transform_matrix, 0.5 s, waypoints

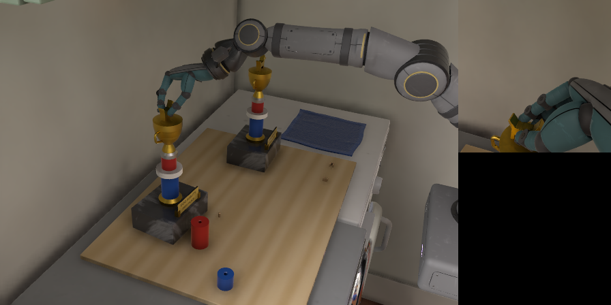R 708 196 289, 16 57 -80, 98 -16 7, 7, tips 14 29 105, 22 48 107, 6 49 105. Base. Camera 281 936 702, 31 -80 -52, -92 -39 4
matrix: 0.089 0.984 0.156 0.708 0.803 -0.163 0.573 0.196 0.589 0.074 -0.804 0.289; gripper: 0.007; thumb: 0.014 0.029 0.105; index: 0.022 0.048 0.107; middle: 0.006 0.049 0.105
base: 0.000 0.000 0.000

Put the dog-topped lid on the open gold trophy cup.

matrix: 0.097 0.983 0.156 0.708 0.801 -0.170 0.573 0.196 0.590 0.069 -0.804 0.288; gripper: 0.010; thumb: 0.014 0.027 0.105; index: 0.021 0.050 0.107; middle: 0.006 0.051 0.105
